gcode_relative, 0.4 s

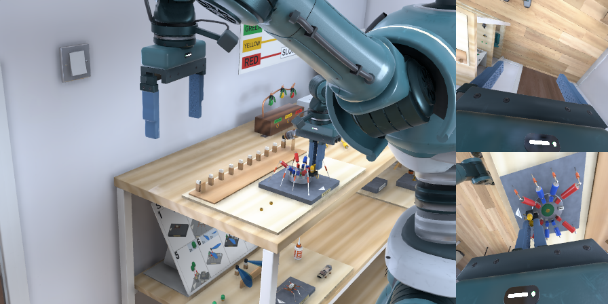R 333 -350 85, 0 0 -100, 99 -14 0, 9. L 370 265 372, 0 0 -100, 0 100 0, 110. Base. Camera -93 944 647, 44 -82 -37, -87 -48 3

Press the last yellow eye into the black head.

T1 G91 G1 X0.0 Y0.4 Z3.3 A0.0 B0.0 C0.0 S0.0
